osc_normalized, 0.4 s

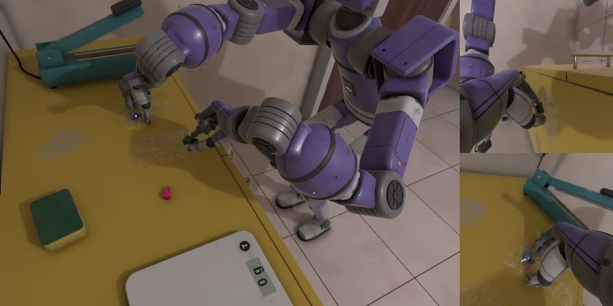R 699 -49 15, 0 -1 -100, 27 -96 1, 48, tips 15 14 124, 24 79 126, 6 76 125, -10 40 65. L 621 131 53, 67 -36 -65, 48 88 2, 15, tips 16 -26 124, 15 -67 125, 7 -44 65, -10 -41 58. Camera 781 569 488, -34 -61 -71, -90 43 7

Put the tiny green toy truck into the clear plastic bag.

[0.000, 0.000, 0.000, 0.000, 0.000, 0.000, 0.05, 0.000, 0.000, 0.000, 0.000, 0.000, 0.000, 0.000, 0.000, 0.000, 0.000, 0.000, 0.000, -0.193, -0.265, 0.003, -0.007, -0.041, 0.426, 1.00, 0.000, 0.000, 0.000, 0.000, 0.000, 0.000, 0.000, 0.000, 0.000, 0.000, 0.000, 0.000]
